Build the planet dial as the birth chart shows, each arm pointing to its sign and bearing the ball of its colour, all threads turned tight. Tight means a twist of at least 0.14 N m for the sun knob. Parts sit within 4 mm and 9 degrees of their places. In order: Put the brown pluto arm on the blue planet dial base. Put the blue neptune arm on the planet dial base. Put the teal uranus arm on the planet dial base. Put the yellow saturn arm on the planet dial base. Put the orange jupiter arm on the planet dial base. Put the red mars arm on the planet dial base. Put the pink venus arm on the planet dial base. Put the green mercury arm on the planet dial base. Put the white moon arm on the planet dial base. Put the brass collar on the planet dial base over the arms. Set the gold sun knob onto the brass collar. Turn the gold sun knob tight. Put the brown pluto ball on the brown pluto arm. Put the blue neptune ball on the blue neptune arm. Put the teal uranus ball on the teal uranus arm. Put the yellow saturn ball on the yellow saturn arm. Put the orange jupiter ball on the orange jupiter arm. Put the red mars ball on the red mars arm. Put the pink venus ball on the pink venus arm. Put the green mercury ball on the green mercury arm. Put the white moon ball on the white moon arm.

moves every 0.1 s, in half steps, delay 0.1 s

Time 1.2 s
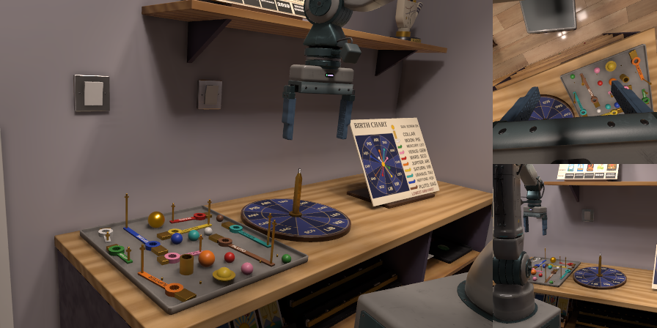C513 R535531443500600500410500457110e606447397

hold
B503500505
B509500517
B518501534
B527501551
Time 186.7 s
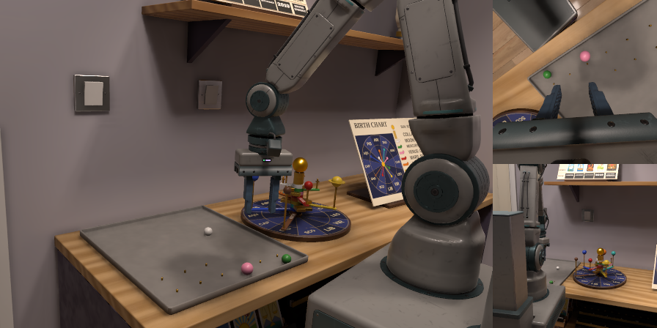C513 R510579454500600501403500474041e561451432

R481590469
R491568484
R498538495
R500514500
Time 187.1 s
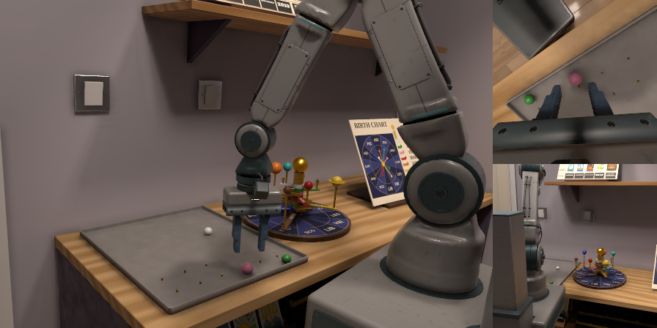C513 R508594449500600500403500474041e548457437

hold
hold
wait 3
R497500501
hold
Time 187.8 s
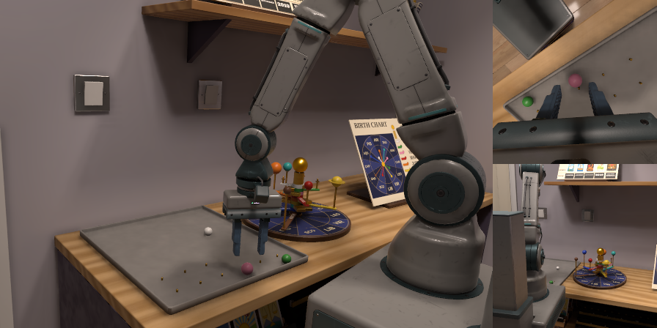C513 R507594449500600500403500474041e548457437

hold
hold
R502522501
R502546501
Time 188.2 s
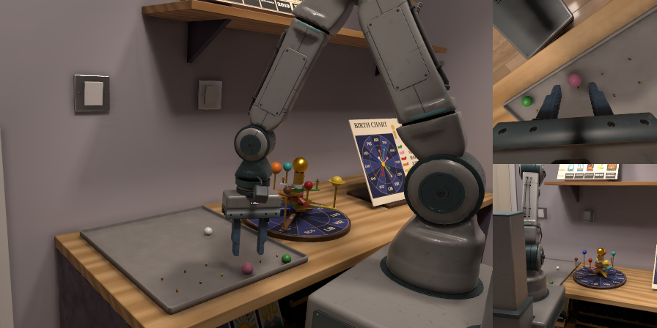C513 R507595449500600500404500474041e546458438

R500554500
R500542500
R501522498
R500508500
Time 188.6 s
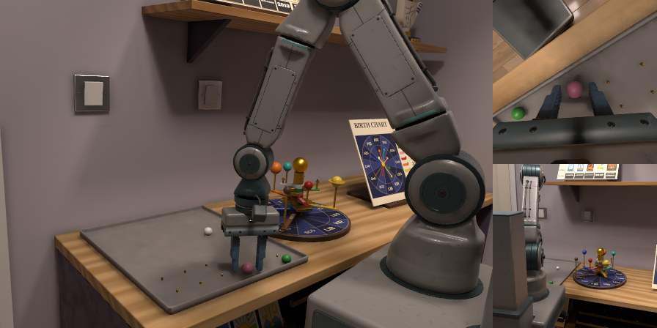C513 R507604449500600500403500474041e538463441

hold
hold
R500500500500500500460
hold
hold
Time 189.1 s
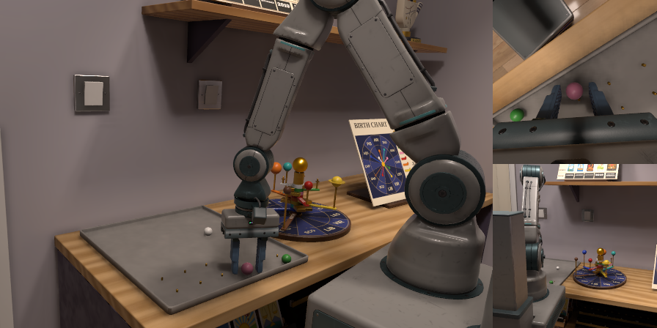C513 R507604449500600500404500474026e538463441

hold
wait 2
R500472500
R501440503e558466491
R505406516
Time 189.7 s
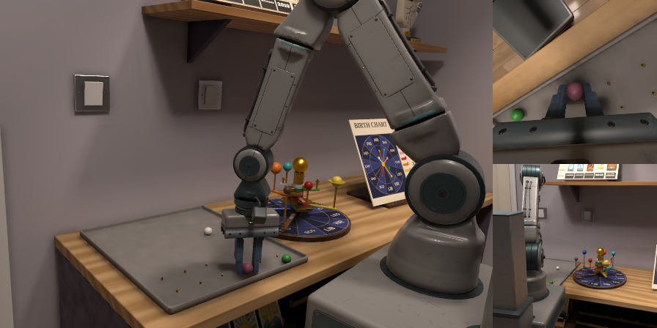C513 R507601449500600500403500474024e544460439

R507390533
R509386553
R515392568
R520404584
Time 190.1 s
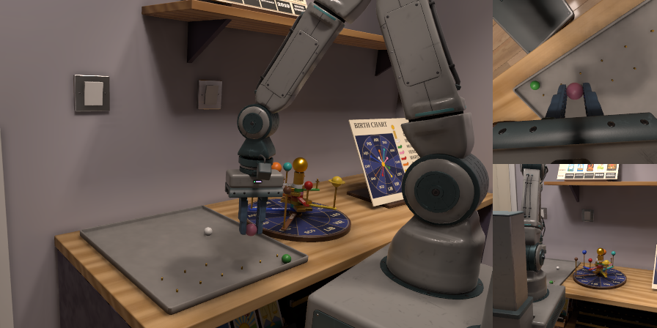C513 R509579457500600500404500474024e563451434

R523414595
R526426606
R529438612
R534448617
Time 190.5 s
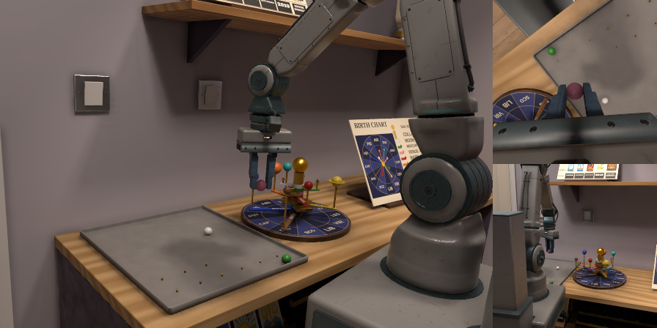C513 R513562478500600500404500474024e569450434

R537456619500500500500
R541466621
R543474620
R545482621
